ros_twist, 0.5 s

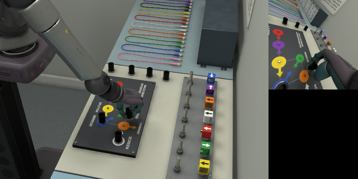R 473 -54 61, 3 3 -100, 70 71 4, 18, tips 15 28 124, 24 60 126, 6 61 125, -10 43 56, -22 42 51. Base. Camera 679 -925 915, -16 75 -64, 98 22 0

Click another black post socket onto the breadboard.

twist: {linear: {x: -0.019, y: -0.025, z: -0.021}, angular: {x: 0.00, y: 0.00, z: 0.00}}
gripper: {position: 0.003}
thumb: {thumb_x: 0.000, thumb_y: 0.000, thumb_z: 0.000}
index: {index_x: 0.000, index_y: 0.000, index_z: 0.000}
middle: {middle_x: 0.000, middle_y: 0.000, middle_z: 0.000}
ring: {ring_x: 0.000, ring_y: 0.000, ring_z: 0.000}
little: {little_x: 0.000, little_y: 0.000, little_z: 0.000}
cmd_vel: {linear: {x: 0.000, y: 0.000}, angular: {z: 0.000}}
